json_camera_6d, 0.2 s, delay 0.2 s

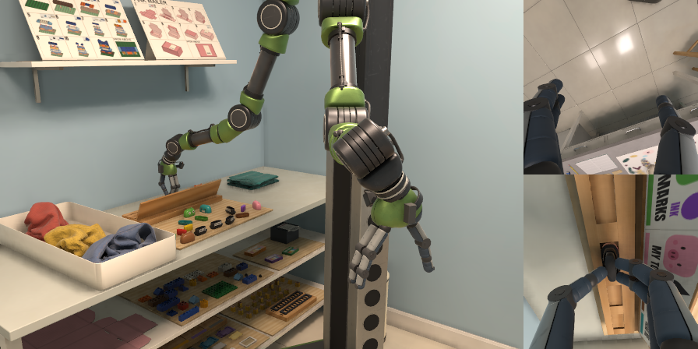R -401 84 2064, 1 97 23, 79 13 -60, 10, tips 0 -13 144, 12 14 146, -12 14 146. L 232 169 838, 1 97 23, 94 -9 33, 126, tips 0 75 145, 12 -74 147, -12 -74 147. Base. Camera 632, -1 -97 -23
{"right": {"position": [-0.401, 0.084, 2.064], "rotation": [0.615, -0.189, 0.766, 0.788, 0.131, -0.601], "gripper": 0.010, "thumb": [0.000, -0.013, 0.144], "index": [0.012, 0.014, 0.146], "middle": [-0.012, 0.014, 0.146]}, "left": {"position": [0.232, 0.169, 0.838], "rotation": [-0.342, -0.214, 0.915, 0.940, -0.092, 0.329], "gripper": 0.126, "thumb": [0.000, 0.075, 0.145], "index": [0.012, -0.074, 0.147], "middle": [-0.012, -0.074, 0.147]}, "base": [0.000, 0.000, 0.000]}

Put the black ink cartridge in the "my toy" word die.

{"right": {"position": [-0.401, 0.073, 2.061], "rotation": [0.622, -0.188, 0.760, 0.783, 0.132, -0.608], "gripper": 0.019, "thumb": [0.000, -0.018, 0.145], "index": [0.012, 0.019, 0.146], "middle": [-0.012, 0.019, 0.146]}, "left": {"position": [0.231, 0.169, 0.838], "rotation": [-0.342, -0.215, 0.915, 0.940, -0.092, 0.329], "gripper": 0.126, "thumb": [0.000, 0.075, 0.145], "index": [0.012, -0.074, 0.147], "middle": [-0.012, -0.074, 0.147]}, "base": [0.000, 0.000, 0.000]}
